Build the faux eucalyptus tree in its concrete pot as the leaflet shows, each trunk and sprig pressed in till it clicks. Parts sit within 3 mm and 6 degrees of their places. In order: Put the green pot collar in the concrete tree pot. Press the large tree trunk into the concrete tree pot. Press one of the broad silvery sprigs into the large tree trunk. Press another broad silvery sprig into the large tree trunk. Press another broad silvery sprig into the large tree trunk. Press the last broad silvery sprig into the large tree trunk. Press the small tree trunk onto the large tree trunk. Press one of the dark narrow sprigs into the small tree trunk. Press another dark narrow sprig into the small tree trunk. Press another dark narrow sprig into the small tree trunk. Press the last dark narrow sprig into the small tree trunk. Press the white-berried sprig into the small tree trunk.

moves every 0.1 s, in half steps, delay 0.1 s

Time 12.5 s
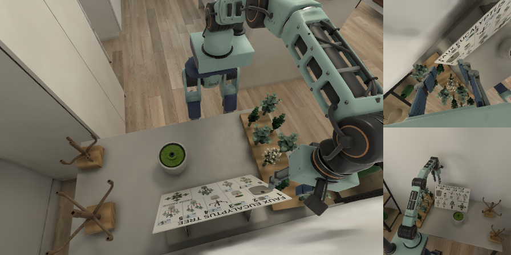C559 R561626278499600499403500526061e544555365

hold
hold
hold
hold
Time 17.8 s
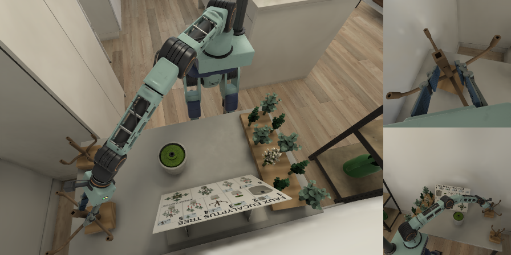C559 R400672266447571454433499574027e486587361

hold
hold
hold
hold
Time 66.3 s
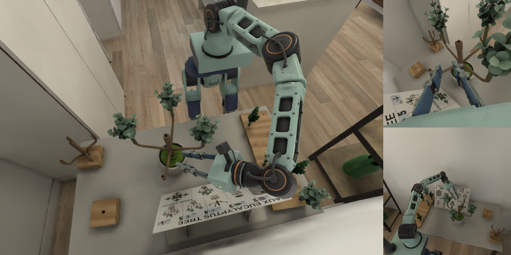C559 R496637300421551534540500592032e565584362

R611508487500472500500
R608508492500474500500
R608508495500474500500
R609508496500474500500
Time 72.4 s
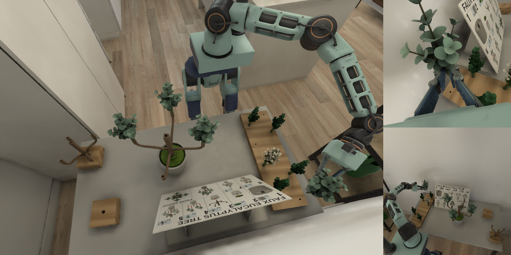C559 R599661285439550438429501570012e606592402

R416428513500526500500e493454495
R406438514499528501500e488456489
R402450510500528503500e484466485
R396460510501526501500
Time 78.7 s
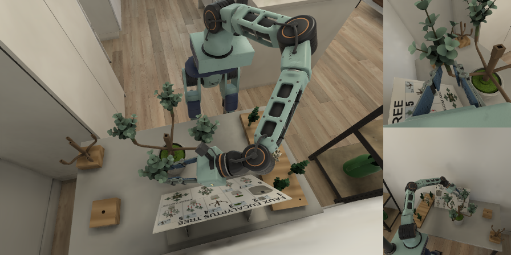C559 R482637291414551503504500600031e571577367

R574436496500498497500
R570422497501496499500
R558416496500494497500
R534416496500494494500
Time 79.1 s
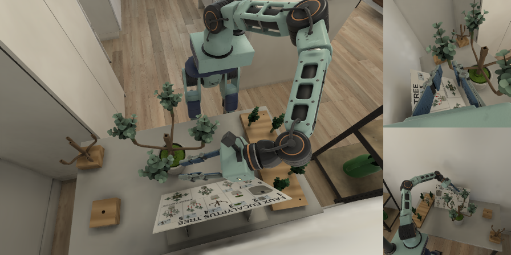C559 R495622291415553500500501600031e576567374

R506418498500496494503
R475422499502498493500
R448430501500500492504
R422444505499504490500
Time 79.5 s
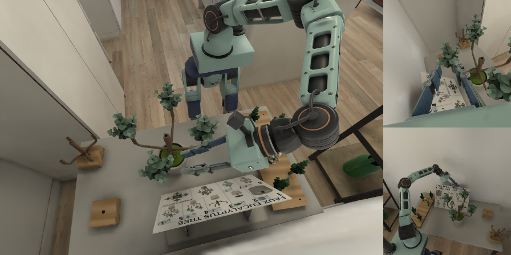C559 R491606291418558499498500600035e570556376

R409458509499506490500
R399474510501508489500
R395484511499510490500
R394496514499512490500
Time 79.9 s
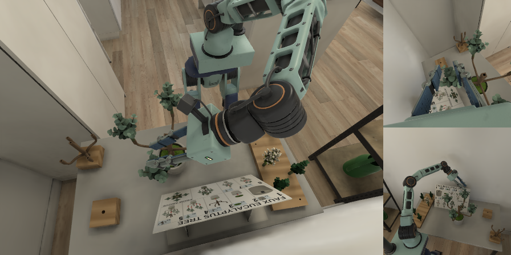C559 R467599293424565504506500600035e556551372

R396504515499512490503
R396512518498512491500
R397518519499512493500
R398524521498510491500
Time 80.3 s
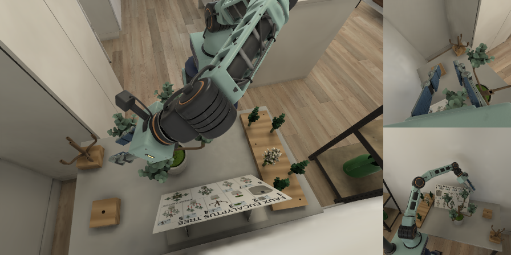C559 R447601297429569511515500599039e539552366

R400528522498510491500
R401532527498510491500
R404538527498510491503
R409544527496508490500
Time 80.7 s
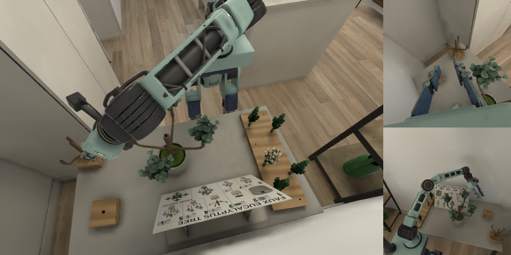C559 R423610303436575516524500597041e522556363

R409548530498508491500
R414552533496506493500
R419558535496504493500
R421560538496502493500
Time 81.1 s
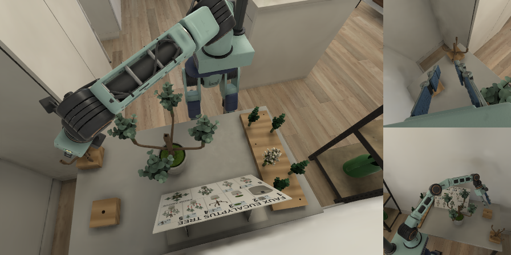C559 R406620309441579518528500596042e506562362

R425564540495500491500
R431570543496498490500
R438572545498496491500
R448574547496492493500e470510505
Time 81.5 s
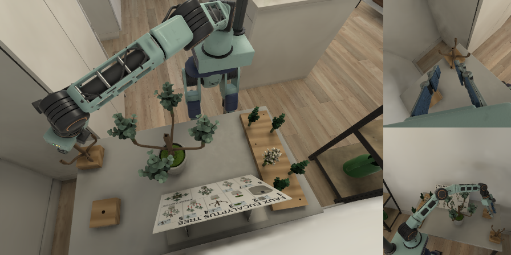C559 R391635318447583515527500596042e494566364

R453578550496490493500e475506508
R463570546498488494500
R477560537499486496500
R490542525499490496500
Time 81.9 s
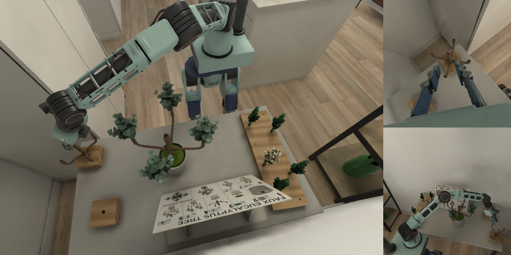C559 R382651328450586509518500598042e489567366

R495524515500494497500
R497512508
hold
hold
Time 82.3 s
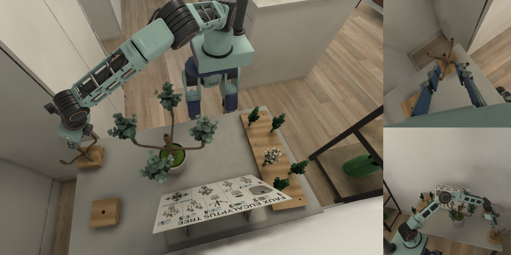C559 R382654330451587508516500599042e488566367

hold
R493510501
R483524502
R473540503499500501500
R466548504
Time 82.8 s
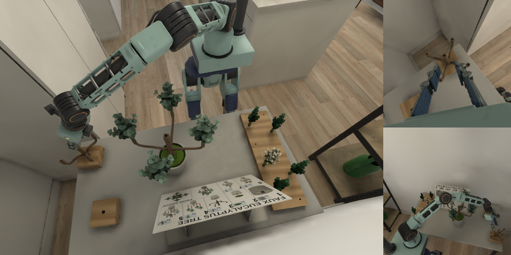C559 R379658330451586508516500599042e485570367

R466550504
R469546504
R476540503
R482532500
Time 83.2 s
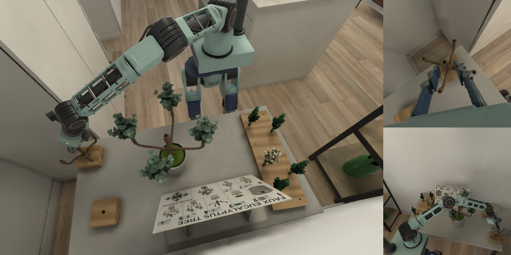C559 R372668331450586508516500599042e478580368

R487520501
R493512501
hold
R499502501
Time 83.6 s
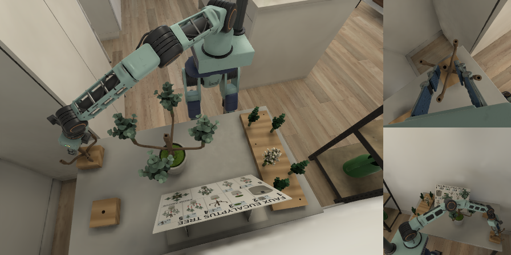C559 R370672331450586508516500599042e476583368

hold
R500500500500500500460
hold
hold
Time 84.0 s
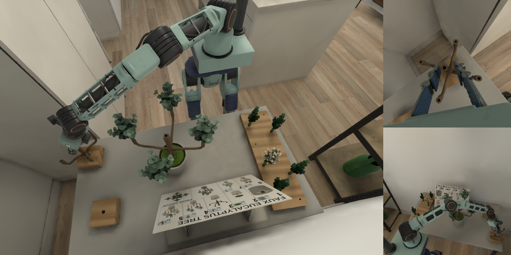C559 R370672331450586508516500599029e476583368

hold
hold
hold
hold
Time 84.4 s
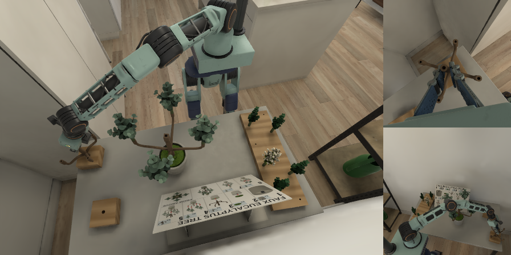C559 R370672331450586508516500599015e476583368

hold
hold
hold
R499500501
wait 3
R501486501
R501472501
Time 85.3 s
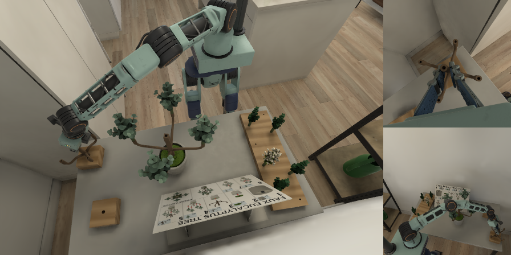C559 R370672332450586508516500599015e476582368

R500452500
R503436500
R514416509500506500500
R526404517500510500500
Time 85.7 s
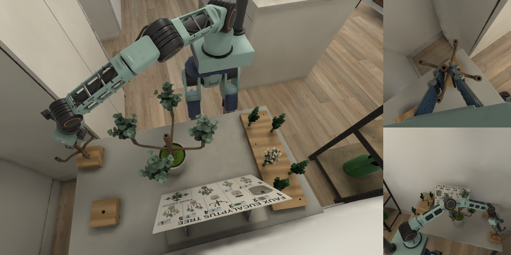C559 R371658333450586508517501599015e479573369

R538400522501512499500
R545404527501514499500
R552408529501516499500
R556408530501516499500
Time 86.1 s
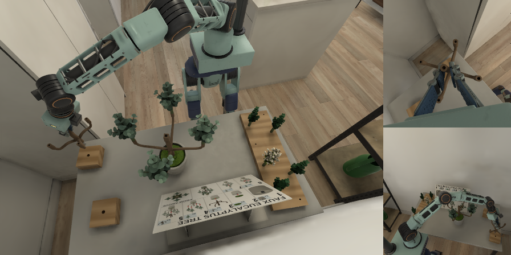C559 R380637338451586512527501596015e490557371

R562410531501514499500
R566416529501512499500
R569418527501510499500
R569418524500508497500
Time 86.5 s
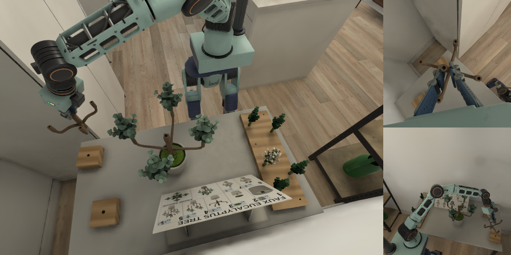C559 R392620344452587516534501594015e503543375

R574420523501506499500
R580422520501504499500
R584426513
R586430512
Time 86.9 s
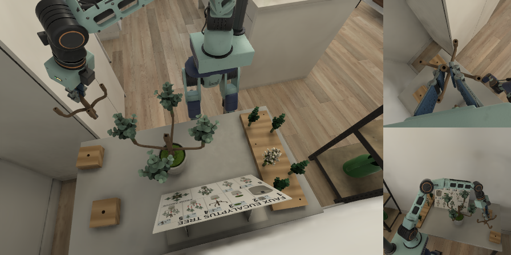C559 R411601349454587517537502593015e517531384

R589436507501500499500
R594440500501498499500e558468544
R600448492501496499500
R601458485501494499500
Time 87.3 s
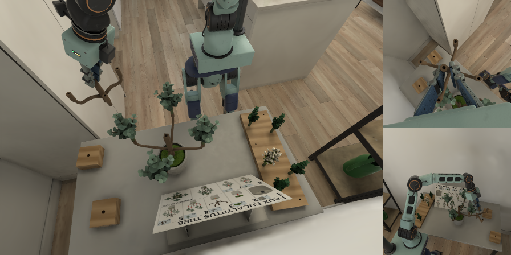C559 R429590349454587516535502593015e530522396

R605472474501494499500
R604488464501494499500
R599508452501494501500
R594524446501496501500
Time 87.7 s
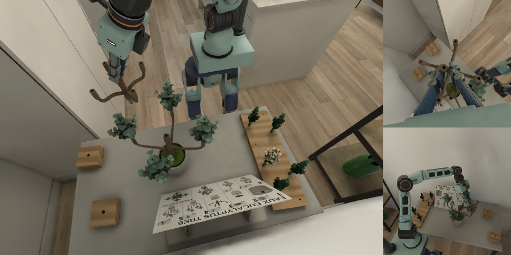C559 R453586342453587513530502595015e539520402

R584540441
R572552439
R556556445500502500500
R541552456500504500500
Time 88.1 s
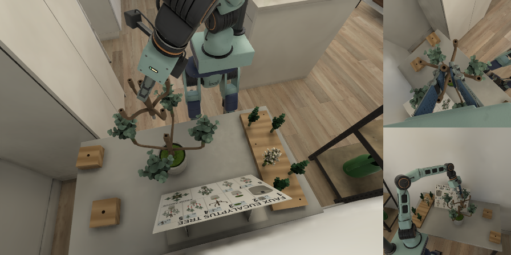C559 R469596329452586514530501595015e547526395

R524538470499504499500
R512526484
R505512493
hold
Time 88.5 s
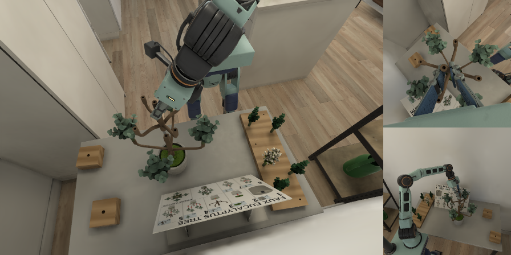C559 R473602325453587515532501595015e549529390

hold
hold
R501506501500502500500
R500512503500502503500
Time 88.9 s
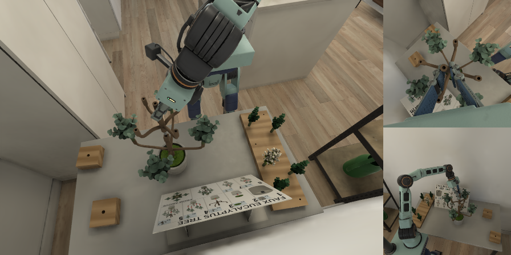C559 R473603325453587515533501595015e549529390

R500518503
R501520501
R500518500
R500512500
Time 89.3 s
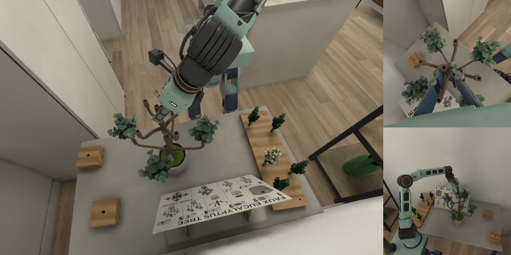C559 R473607325452586515533502594015e550530389

hold
R500502500
hold
hold
R500508500
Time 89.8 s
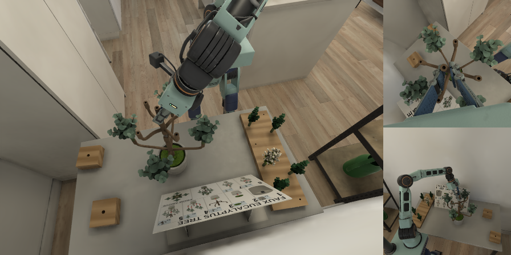C559 R473608325452586515533502594015e550531389

R500516500
R500522500
R500526500
R500526500
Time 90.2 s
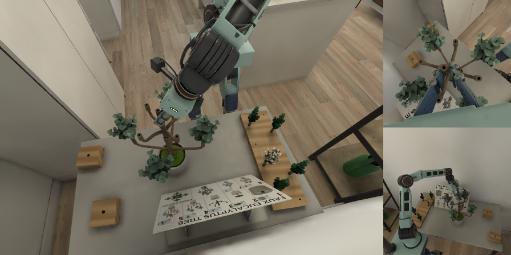C559 R473612325452586515533502594015e550532388

R499526501
R499526501
R499530501
hold
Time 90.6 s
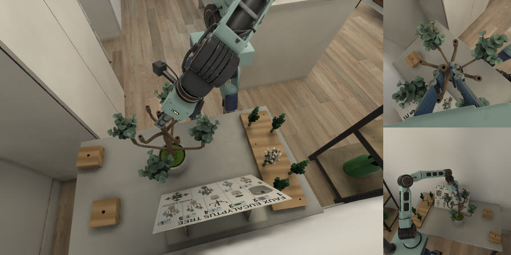C559 R473613325451586515533502595015e551532387

R499528501
R499520501
R499512501
R499504501
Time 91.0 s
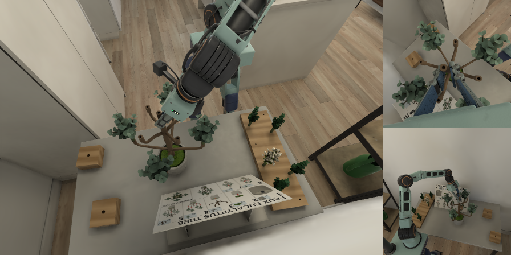C559 R473613325451586515533502595015e551532388

R499496501
R499494501
hold
hold
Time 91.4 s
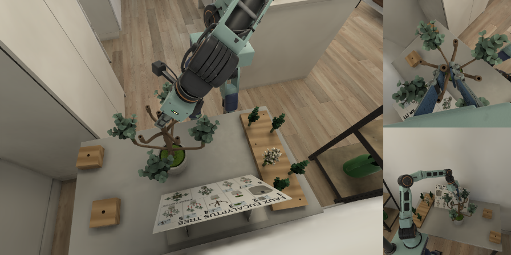C559 R473613325452586515533502595015e551532388

R499498501500502500519
R499500501
hold
hold
hold
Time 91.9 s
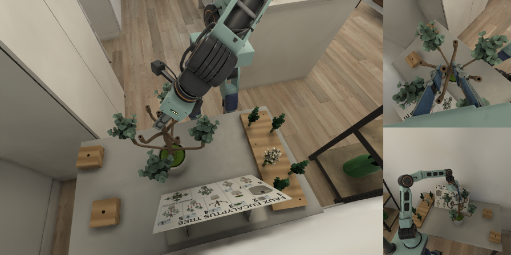C559 R473613325452586515533502594034e550532388

hold
R500502500
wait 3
R507490499
R514476495
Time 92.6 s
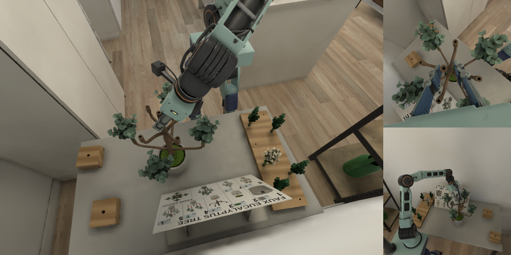C559 R473612325452586515533502594034e551532388

R526460493500498500500
R537450491
R563448492501494501500
R584454492503490503500
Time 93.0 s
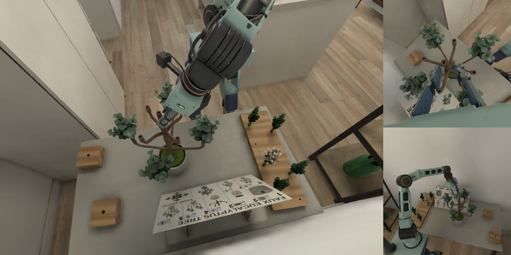C559 R480604324452586514532502595034e553529393

R598468496502488506500
R605484498504486507500e549498537
R609500502504484507500e552502537
R612510502502482506500
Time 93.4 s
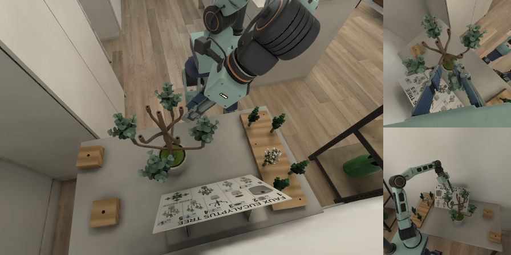C559 R502598323447584510522502598034e563528401

R606518502502482506500
R605524503502482506500
R603532505501484507500
R603538505501484507500
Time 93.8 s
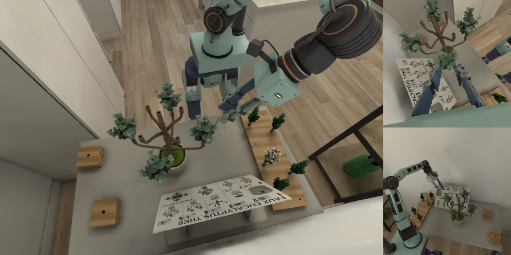C559 R525602324441581503508501600034e572530408

R603542505502482506500
R600546504501482504500
R595548504500482506500
R597552504500482506497
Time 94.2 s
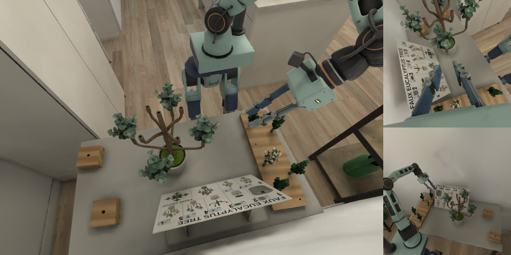C559 R547612325437578496495501600034e582536412

R595554504500482506500
R591558502500482506500
R589562504500482506500
R589564504500482506500
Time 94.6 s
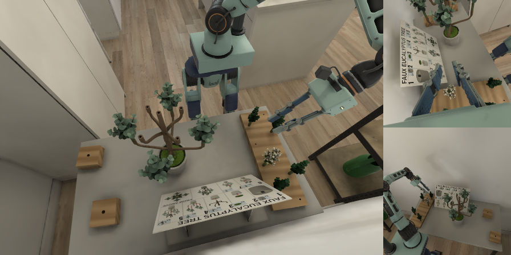C559 R570626325434574486479500598031e592545415

R588566502498482507500
R584570501497482505500
R582574499498482504500
R581574498498480504500
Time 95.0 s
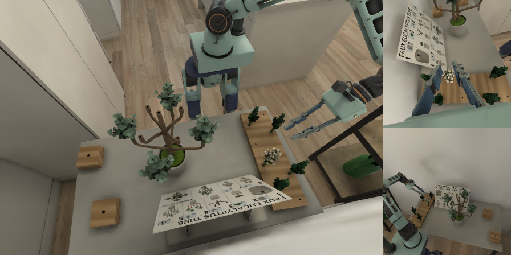C559 R587639326433570477468500595031e602558416

R580578496497480505500
R574580496497480505500
R568582493497480505500
R566586490497480505500
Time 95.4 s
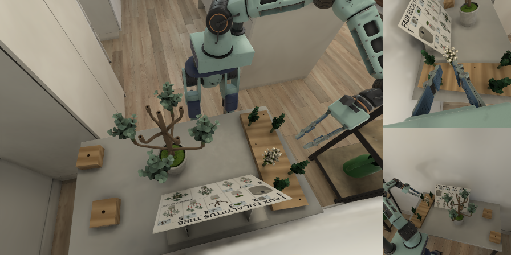C559 R606658325434566464453500588031e609575416

R557590486497480505500
R548592482496480504500
R530584476497484503500
R511572474499488501500
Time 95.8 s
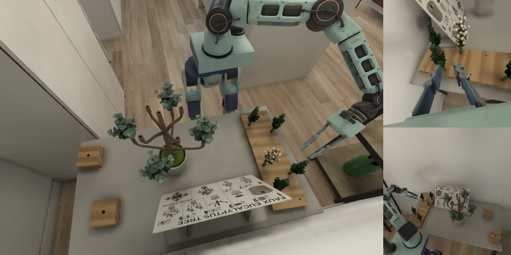C559 R616678321436562454442499581031e611594413

R498550477499492499500
R492528485499494499500
R492508491
hold
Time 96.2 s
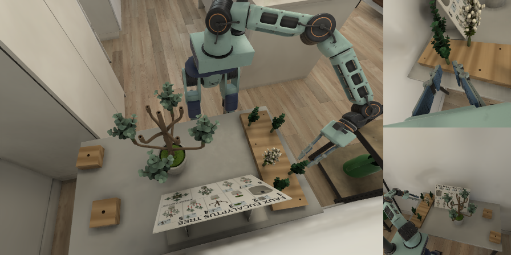C559 R616685318438561451438500579031e611599411

R501500499
hold
R497502500
R486512491
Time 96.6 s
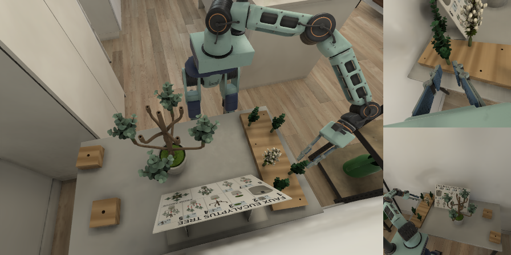C559 R616685317438562451438500579031e611599411

R476524482499500501500
R466534477
R465536475
R469532477
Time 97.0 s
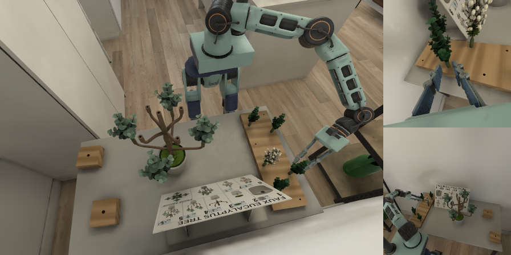C559 R610691313438561451438500579031e610603408

R474526480
R482516486
R489510491
hold
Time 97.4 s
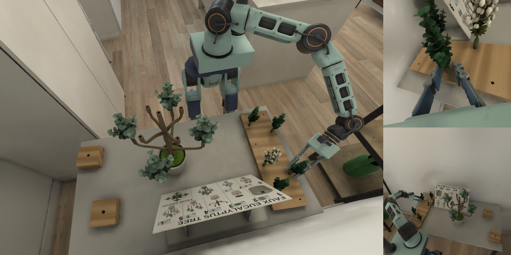C559 R605696310438561451438500579031e608605406

hold
R500500500499500501469
hold
hold
